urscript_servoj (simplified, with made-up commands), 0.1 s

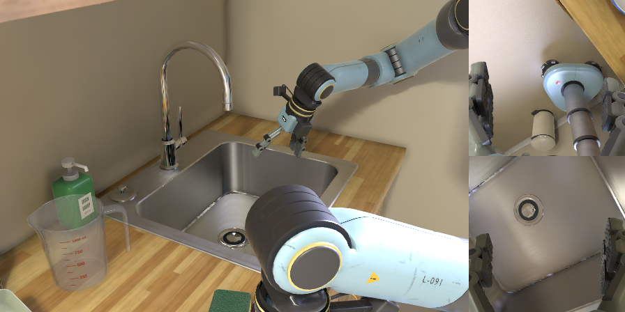R joints -13 57 124 30 -90 -78, 361 -477 246, 27 -33 -90, -94 -28 -18, 104. L joints 53 0 62 0 -115 0, 614 241 322, 0 0 -100, 0 -100 0, 104. Torso joints 567. Camera 738 512 772, -24 -86 -45, -96 27 -1
right: servoj([-0.2324, 0.9899, 2.1645, 0.5207, -1.5768, -1.3554])
right: rq_move(0)
left: servoj([0.9295, 0.0003, 1.0831, -0.0002, -2.0047, -0.0003])
left: rq_move(0)
set_torso([0.567])

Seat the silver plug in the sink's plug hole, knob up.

right: servoj([-0.2569, 0.8226, 2.2362, 0.2681, -1.6112, -1.6405])
